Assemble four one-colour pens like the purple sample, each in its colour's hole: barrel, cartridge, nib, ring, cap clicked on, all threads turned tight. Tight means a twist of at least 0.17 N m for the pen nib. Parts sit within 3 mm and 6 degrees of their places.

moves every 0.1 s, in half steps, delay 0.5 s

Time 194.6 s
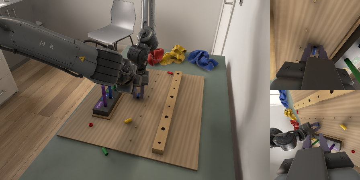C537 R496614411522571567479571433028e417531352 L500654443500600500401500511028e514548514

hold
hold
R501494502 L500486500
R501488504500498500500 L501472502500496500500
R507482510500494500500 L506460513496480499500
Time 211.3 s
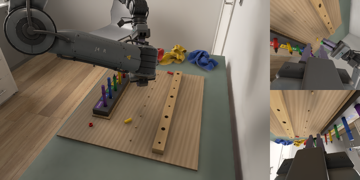C537 R504623432497578562401504490012e442544361 L504608455503579439523440424029e448533549

R499500498
hold
hold
L500506492
L500512485
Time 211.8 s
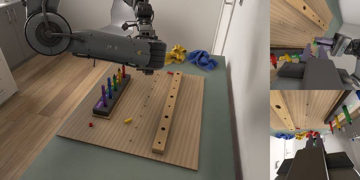C537 R509617444497571570400500495012e447547367 L509608452503571429503429429029e454536552

L500516481
L502518480
L503516482
L500514485500500500471
L499510490
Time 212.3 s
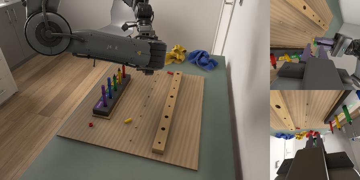C537 R509617444497571571400500495012e447547367 L509609451503571429503429429029e454536551

L501506496
L501502497
hold
L500500500
hold
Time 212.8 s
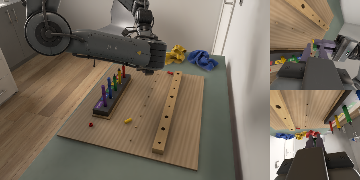C537 R509617444497571571400500495012e447547367 L509613446503571429503429429029e455539546

hold
hold
hold
R500500500500500500515
hold
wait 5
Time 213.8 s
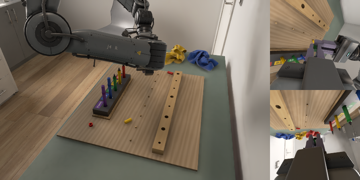C537 R509617444497571571400500495012e447547367 L509614446503571429503429429013e455539546

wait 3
R500500492 L501496504
R500500475 L499488511
R498504454496492493500 L493480519504502499500
R494514439489478478500 L487476525508502498500
R487524439483462466500 L475482520513504496500
R480532450477444455500 L460494513525508494500
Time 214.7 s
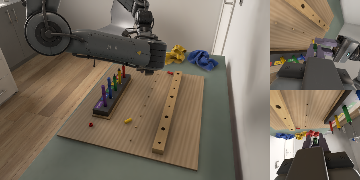C537 R509617444497571571400500495027e447547367 L509614446503571429503429429013e455539546

R478534457472434450500 L451502503531512492500
R475536460470430451500 L446508496536512493500
R476534464472428456500 L446510494536512493500
R479532465474428464500 L448508493534512496500e521512500
R482530468476430470500 L452508494532512496500e565532507
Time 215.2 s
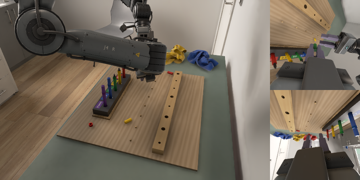C537 R508620431497577564403514478027e446543359 L506609451503575434500434425013e452535550

R482528470475434474500 L455508497530512497500e594546498
R480526471474434477500 L453508498529512499500e612552477
R480528469475428481500 L451508497529512499500e627554450
R479532465474422483500 L455508495529512499500e639548427
R480532464473426487500 L461510497527510500500
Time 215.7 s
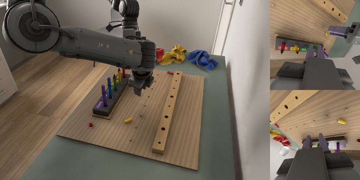C537 R501630420498592540451534420027e445539351 L491610450502592460487461409013e449534548

R482530470476436491500e531494492 L471512501523508501500
R488526481482452495500 L479510498515506502500
R489522487489470499500 L486510496509504501500
R494514495496486499500 L493508498
hold
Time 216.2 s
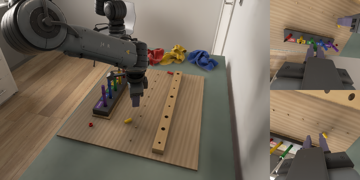C537 R496638411499599515521515403027e450536347 L478613449501599487475488404013e481548540

hold
R503500501500500500500
hold
R500508500 L500506500
R499520503 L501516502503500501500
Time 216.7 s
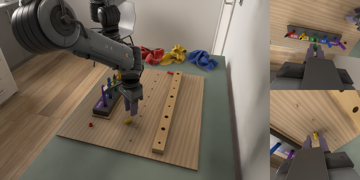C537 R492645406500600501558500418027e456535347 L473616449500600500470500405013e492551529

R497530505 L499524503
R499536503500500500500 L500526500
R500534500 L500524500
R500528500500498500472 L500522500
R500520500 L500516500
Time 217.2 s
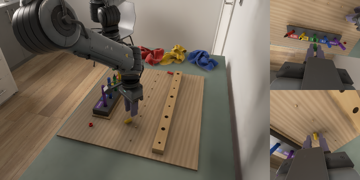C537 R492646406500600500558500418027e456536347 L473616449500600500470500405013e490551529

R500512500 L500510500
R502506499 L502512499
L502516499
L498518501
L501526504
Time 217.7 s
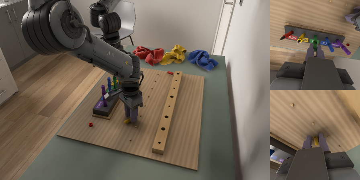C537 R492654406500600500558500419027e458539351 L473623450499600501470501405013e480550530

L502528506
L500526506
L500516506
L500502506
L500488506
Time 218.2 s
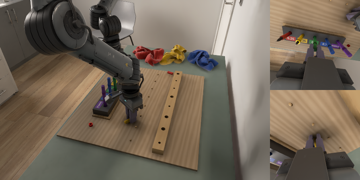C537 R492656406500600500559500419012e458539352 L473625449499600501470500405013e477550530

L499478503
L499478503
L501484502
hold
L498498501
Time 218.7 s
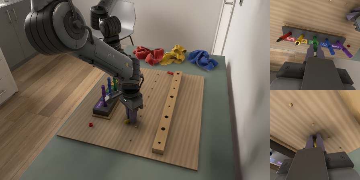C537 R492656406500600500559500419012e458539352 L473626449500600501470501405013e477550530

hold
hold
hold
L500508500
L500514500501500502514
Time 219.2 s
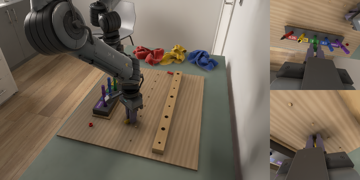C537 R492656406500600500559500419012e458539352 L473621449499600501470500405013e482550530

L498516501
R500498500 L499516503
R500488500
R499472503500504500500
R504456511506518500500 L502500499
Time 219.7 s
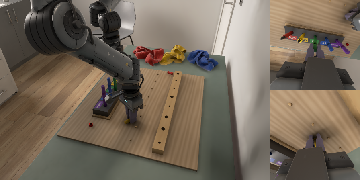C537 R492656406500600500559500419012e458539352 L473622449500600501470501405013e481550530

R511444522513538502500e476492484 L502498499
R515446535521560508500e471498494 L499482498
R521454546529576512500e467506508 L502460499
R524460549530582516500e467510516 L506438500497498499500
R524464549529582520500e474514523 L513426500491496499503
